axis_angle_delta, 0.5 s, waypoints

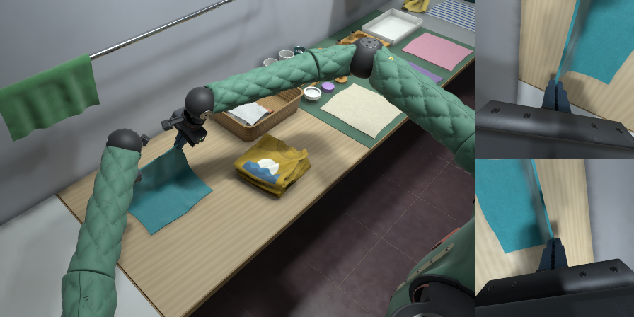R 913 82 148, 39 15 -91, 92 0 39, 3. L 913 299 148, 39 0 -92, -92 1 -39, 2. Base. Camera 144 620 1027, 48 -51 -71, -71 -70 2

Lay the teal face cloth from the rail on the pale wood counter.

right position: -7.8 -0.5 -7.7; rotation: -0.47 -0.84 -0.27 18.0; gripper: 0.0
left position: -7.6 -1.0 -7.7; rotation: -0.03 -1.00 0.01 15.6; gripper: 0.0
base: 0.0 0.0 0.0
